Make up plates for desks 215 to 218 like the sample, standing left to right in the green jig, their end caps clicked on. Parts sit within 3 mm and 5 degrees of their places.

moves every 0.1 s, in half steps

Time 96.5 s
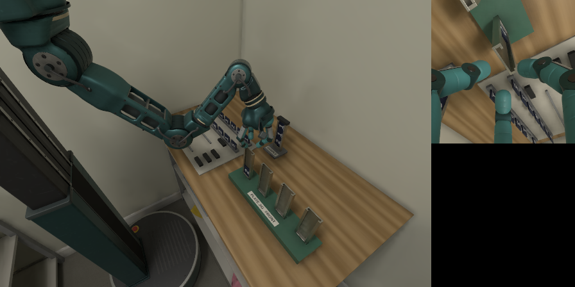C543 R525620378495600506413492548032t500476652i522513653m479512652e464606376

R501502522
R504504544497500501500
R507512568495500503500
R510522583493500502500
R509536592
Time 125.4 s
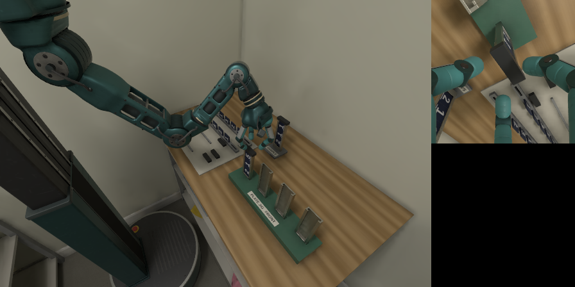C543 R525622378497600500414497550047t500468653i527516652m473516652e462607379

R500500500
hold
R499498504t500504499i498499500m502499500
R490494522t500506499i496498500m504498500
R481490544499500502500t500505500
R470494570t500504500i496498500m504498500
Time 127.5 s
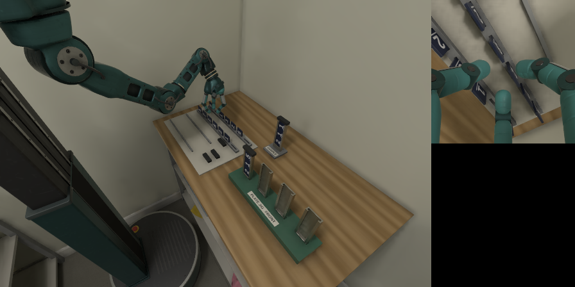C543 R488643462492600494413496549032t500476652i521512653m479512652e443601419

R467542573
R477548551502500501500
R488546530
R496538513
R499520504
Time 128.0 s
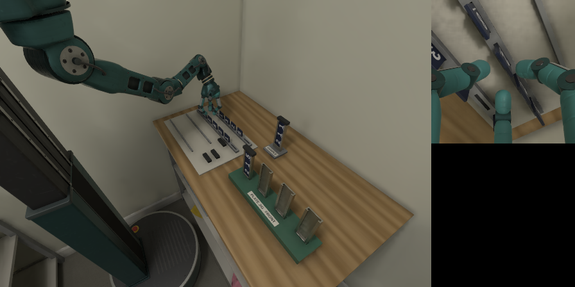C543 R484654472492600495413495549032t500476652i521512653m479512652e441595427

hold
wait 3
R501502498
hold
hold
hold
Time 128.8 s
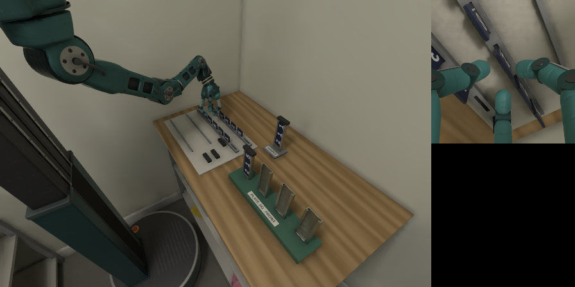C543 R484654472492600495413495549032t500476652i521512653m479512652e441596426

R500514500t500505500i495497500m504498500
R500530500
R501536498t500505500i495497500m504498500
R502532501t500505500i495497499m504498500
R502524501t500505500i495497500m504498500
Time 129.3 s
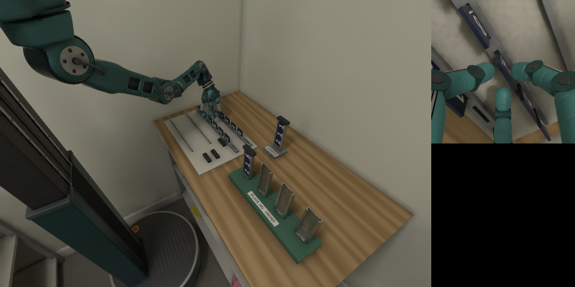C543 R484661472492600495413495549020t500482652i515509653m483510652e441595427

R500514500t500505500i495497500m504498500
R501508498t500505500i496497500m504498500
Rt500505500i495497500m504498500
Rt500499500i499499499m504498500
R500500500t500499500m505497500
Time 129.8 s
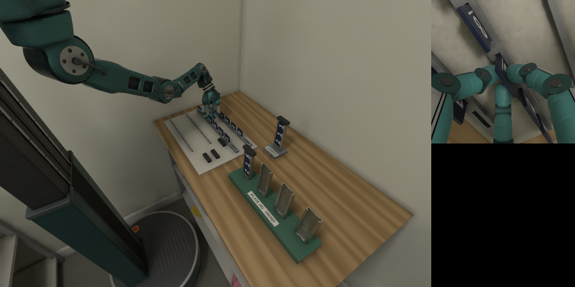C543 R484663472492600495413495549009t500487653i511506654m488507653e441595427

Rm505497500
Rt500501499i498499499m502499499
Rt500505498i492495497m506497496
Rt500509496i487492493m510494493
R500496500t500511495i484491491m513492491
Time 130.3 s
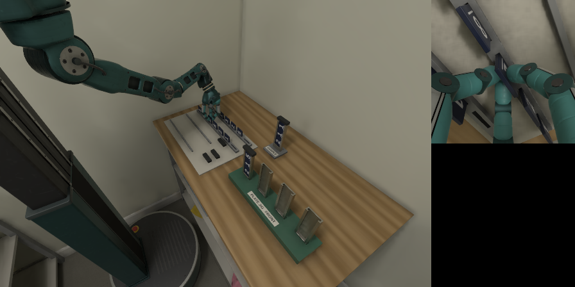C543 R484663472492600495413495549005t500489651i511506653m492505652e441595427

R500474500
R501448498t500507496
R505422491
R510410476500498500500
R524422447498498499500
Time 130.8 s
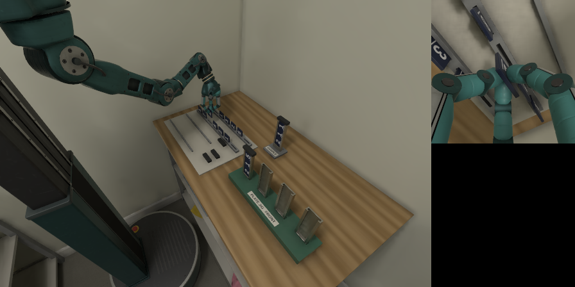C543 R485650471492600495413495549003t500492650i511506653m493504651e441597425

R536444417494500500500
R544458401492500499500
R546464400492498497500
R546466400493496496500
R546464400494496494500
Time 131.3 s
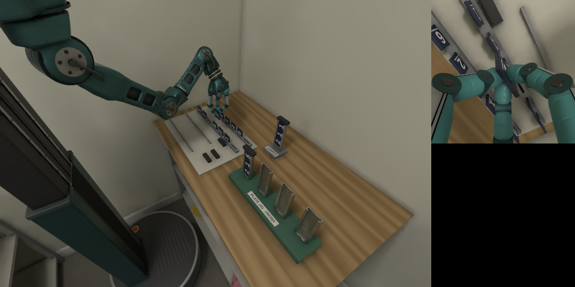C543 R496636446495599491412500547003t500492650i511506653m493504651e445605413

R544462401494498494500
R544462401493500496500
R543462403494500498500
R544462401494502498500
R544460401494502498500
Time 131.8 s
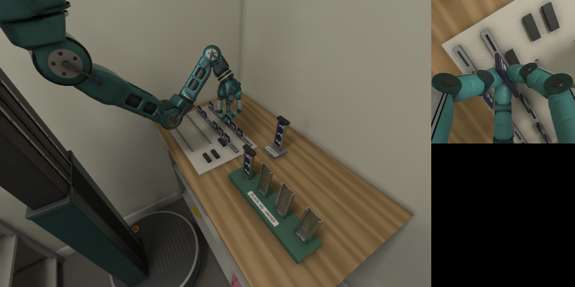C543 R508626420498599486412505547003t500492650i511506653m493504651e451607402

R542460400494502498500
R543458403495502496500
R543460403497504497500
R544464401496502499500
R544470399494502498500
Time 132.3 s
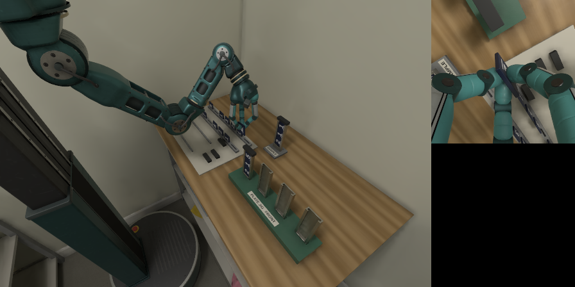C543 R519615393499599483413508548003t500492650i511506653m493504651e460605392

R544478399
R544488401494500498500
R539498410494500498500
R532506424495500496500
R525510445
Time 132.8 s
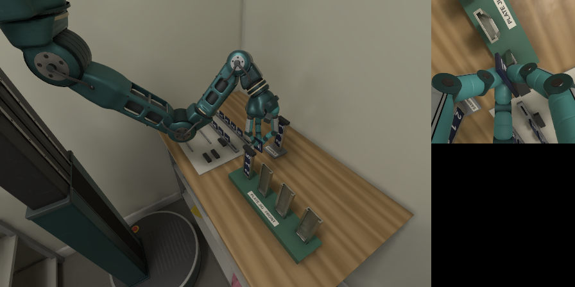C543 R530613369501598479413511549003t500492650i511506653m493504651e466603380

R517510461
R509504480
hold
R500500500498500499500
hold
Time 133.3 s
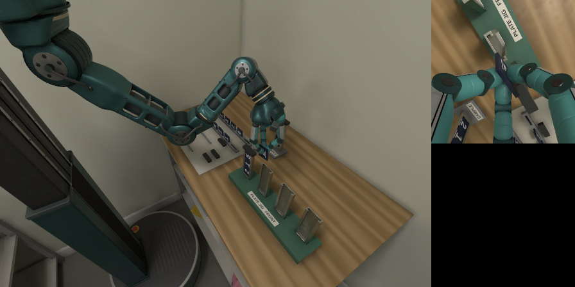C543 R532614363502598478413512548003t500492650i511506653m493504651e467603377

R499500502
hold
hold
hold
R499500502
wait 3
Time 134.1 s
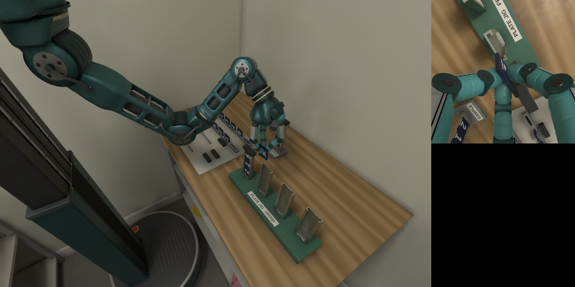C543 R532614364502597478413512548003t500492650i511506653m493504651e467603378

R507510485500502500500
R516520472501504498500
R517524468
R515522473503502499500
R510518484
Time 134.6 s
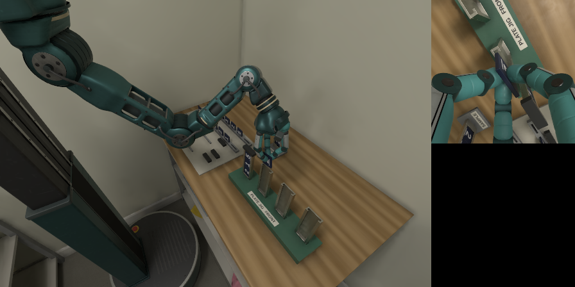C543 R535619358502598479414512550003t500492650i511506653m493504651e466604375

R504516495
R500512500498500499500
R500508500
R505504504
R508502507
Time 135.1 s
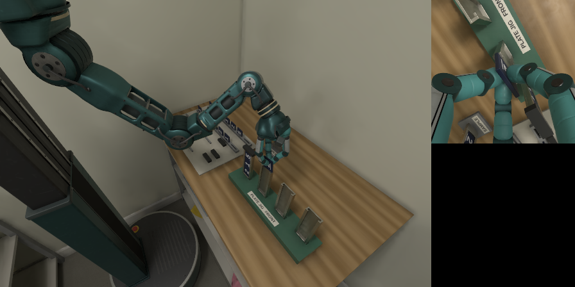C543 R536621357502598478415513551003t500492650i511506653m493504651e466605374

R503502511502500501500
R496504511505500504500
R494510504513500506500
R500514494518500510500
R503518486521500513500
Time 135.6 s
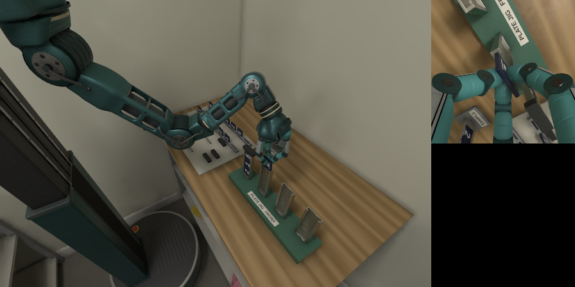C543 R536624359497599486414505551003t500492650i511506653m493504651e467603373

R505518485521500511500
R503514491513500506500
hold
R499500502500500500500
hold
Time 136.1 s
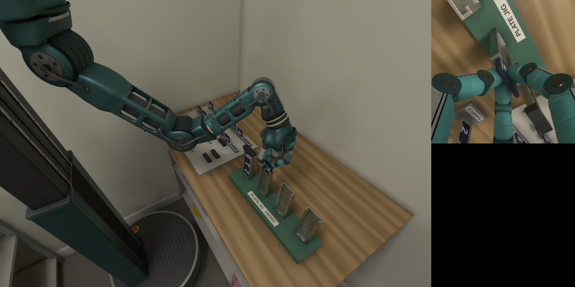C543 R537626357492600495414495551003t500492650i511506653m493504651e469601369

hold
Rt500505497i486492491m509495494
R500502500t500498499i494496495m502499497
Rt500489502i505503499m491505501
R499498502t500485502i510506500m486508502
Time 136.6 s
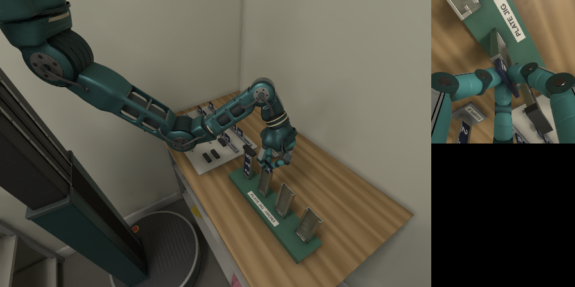C543 R537627357492600495414495551007t500488650i512507652m492505650e469602369

R500486500t500485502i510506500m485509502
R500476500t500493501m491505502
R501470498i503502500m497502500
R500472500t500501500
R500480500m501500500
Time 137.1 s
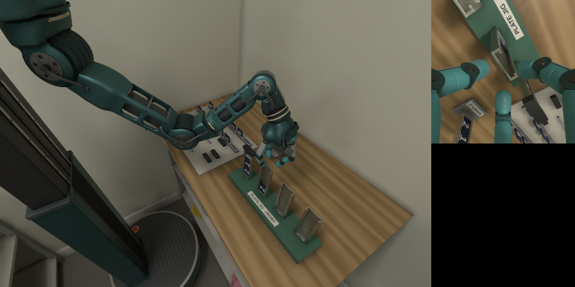C543 R537621357492600495414495551033t500475653i521512652m479512652e471599369

hold
hold
hold
R489500521502500501500
R476498547
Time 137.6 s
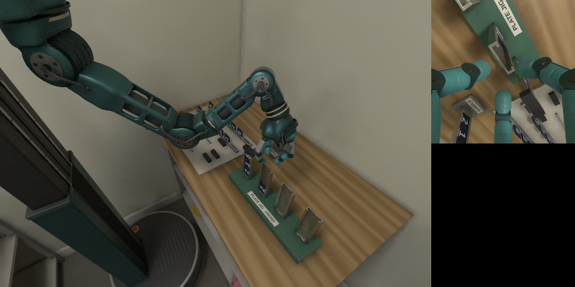C543 R535620360492600496414495551032t500476652i521512652m479512652e471599370

R464498575504500499500
R456498593504498499500
R451500602505498497500
R451502604505498497500
R451508602505498497500
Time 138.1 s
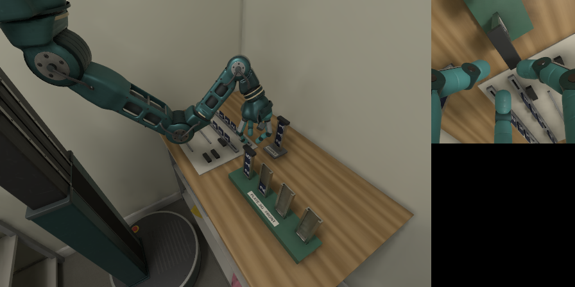C543 R524620385494600500413495550032t500476652i521512652m479512652e464605381

R451514602505496497500
R451518602508494496500
R453522602507494498500
R452524600507496498500
R452524600509496499500
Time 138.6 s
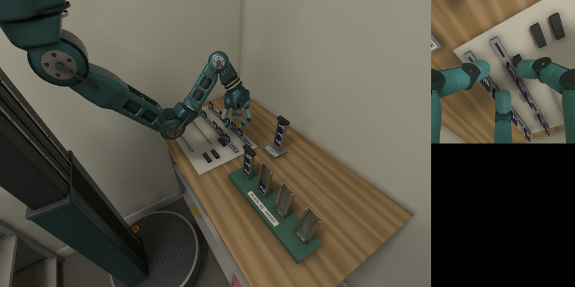C543 R511625412497600505411495546032t500476652i521512652m479512652e454610392

R452524600508496501500
R452524600508496503500
R452524600508498503500
R452524600509500505500
R452524600508500507500
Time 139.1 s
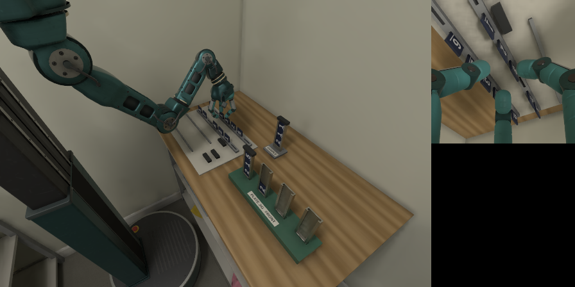C543 R498632439495599512411490544032t500476652i521512652m479512652e446611402

R452522600506502506500
R451522602506504506500
R452522600506504508500
R452522600504504508500
R450524599504504506500
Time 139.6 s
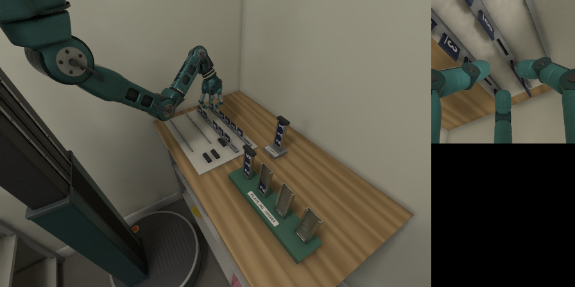C543 R485638465489598515413483546032t500476652i521512652m479512652e442606414

R450524599505504504500
R450522599505504504500
R452524598506502502500
R454528592506500502500
R462538576506500500500
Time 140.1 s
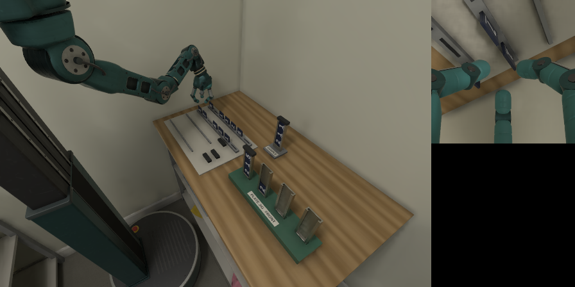C543 R472645491487597520414479547032t500476652i521512652m479512652e437596428

R473544554506500500500
R485544531
R495536515
R499522504
R500508500
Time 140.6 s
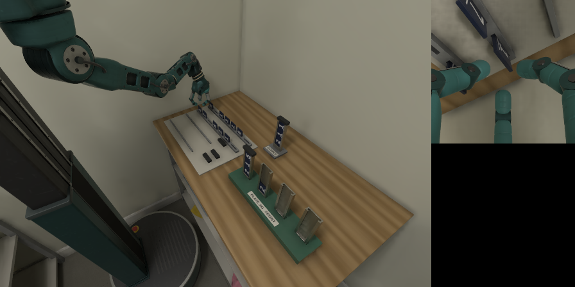C543 R469654497487597521414478546032t500476652i521512652m479512652e436592432

hold
hold
R500516500t500505500i497498500m504498500
R502530501
R501536498t500505500i496498500m504498500
R502532501t500505500i496498500m504497500
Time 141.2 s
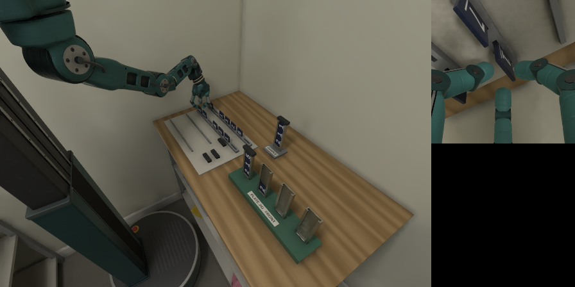C543 R469659497487597522414478546024t500481652i519511652m482510652e436591432

R500524500t500505500i496498500m504498500
R500514500t500505500i496498500m504497500
Rt500505500i496498500m505497500
Rt500505500i496498500
R500500500t500505500i496498500m505497500
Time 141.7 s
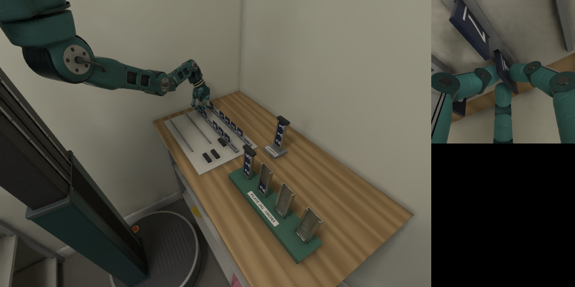C543 R469663497487597522414478546010t500488653i513508652m489507653e436591433

Rt500505500i496498500m505497500
Rt500501500i501500500m505497500
Rt500499499m506497499
Rt500505498i493496497m505497497
Rt500509496i488493494m509495493
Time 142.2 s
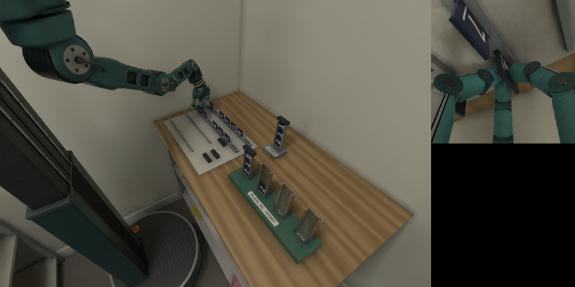C543 R469663497487597522414478546006t500490652i514508653m493504653e436590433

R500496500t500512494i484491491m513492490
R500476500502500501500t500511494
R501452498
R506428489502500501500
R512416477504498501500
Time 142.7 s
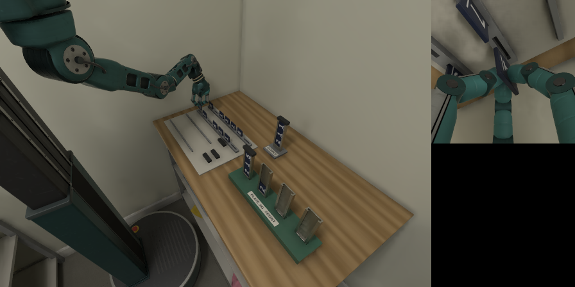C543 R470654496487596523414477546002t500493652i511507652m494504652e436594431

R526430448499498502500
R537452420496498501500
R547466404494498500500
R548472400494498498500
R548472400495496496500
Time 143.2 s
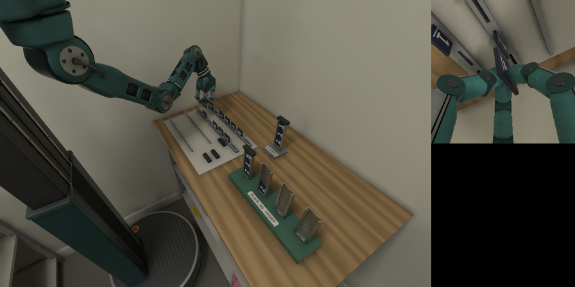C543 R479640477487597521413479545002t500493652i511507652m494504652e439603419

R548474402496496494500
R547474404496496492500
R547472404496496492500
R549472403496494492500
R548474402494494492500
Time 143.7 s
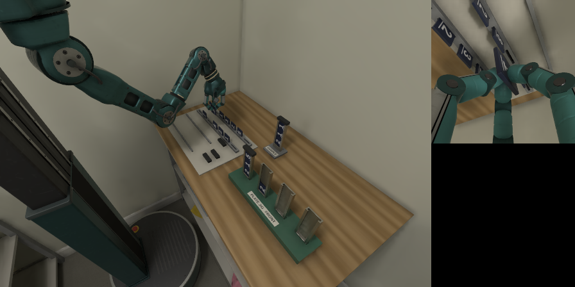C543 R492633451492598518410485542002t500493652i511507652m494504652e443609407

R547472404493496489500
R547472404492498491500
R546472406492500493500
R544472405491500495500
R547472404491500495500
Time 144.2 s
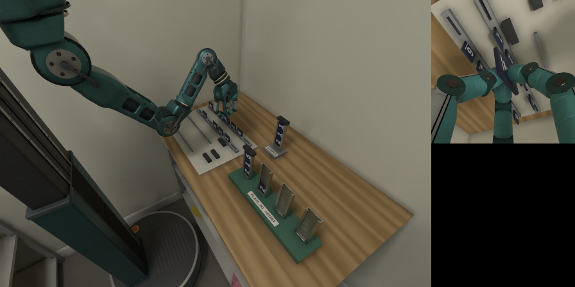C543 R504626425499599512409494541002t500493652i511507652m494504652e449611397

R547472404491502495500
R547470404491502497500
R546470406492502499500
R549470405491504501500
R547472404492504504500
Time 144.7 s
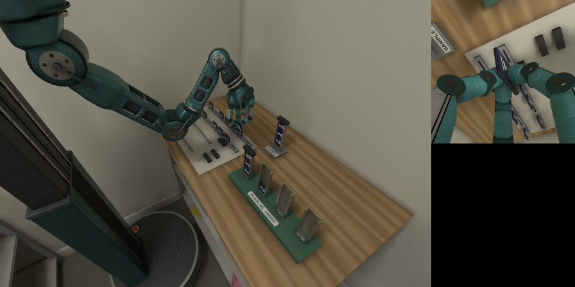C543 R516619402501600505409499542002t500493652i511507652m494504652e458608388

R548472402494506506500
R546476401495506509500
R544486401496506511500
R541496402498506512500
R537506413499506510500
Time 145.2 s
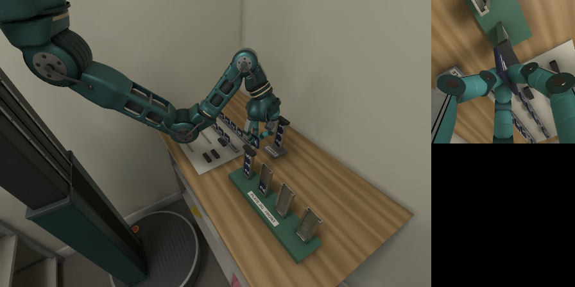C543 R528613373491600501412492548002t500493652i511507652m494504652e470600376

R532512430500504506500
R523512449
R516510465498500499500
R508506484
R502502494
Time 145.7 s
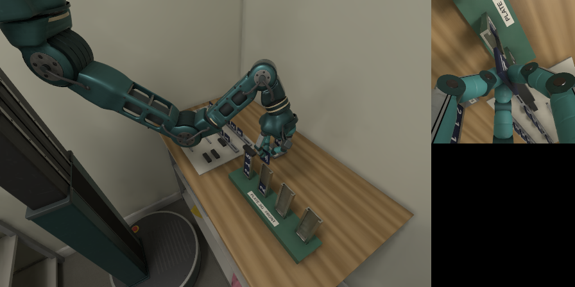C543 R534616361488599501414489549002t500493652i511507652m494504652e473597369

hold
hold
R503506492501500496500
R507512485503500491500
R508514484503500491500
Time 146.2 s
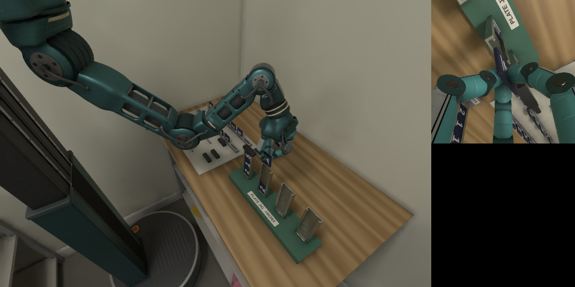C543 R535618359492600502413492549002t500493652i511507652m494504652e472598368

R507512485503500492500
R503514491502500494500
R501514496
R502512501
R502510501
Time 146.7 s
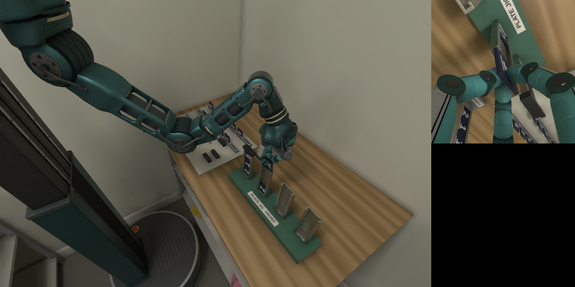C543 R536621357495600503413494549002t500493652i511507652m494504652e470601366

R505506504
R508502507
R504500512502500501500
R496504513505500504500
R494510504512500508500
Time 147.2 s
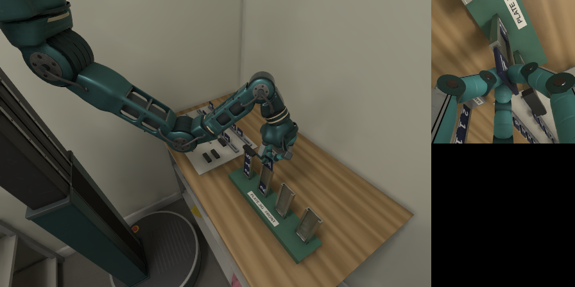C543 R536622360493600505413492549002t500493652i511507652m494504652e470600367

R498516493518500510500
R503518486521500511500
R505520485520500511500
R503514491513500506500
R501504498506500502500
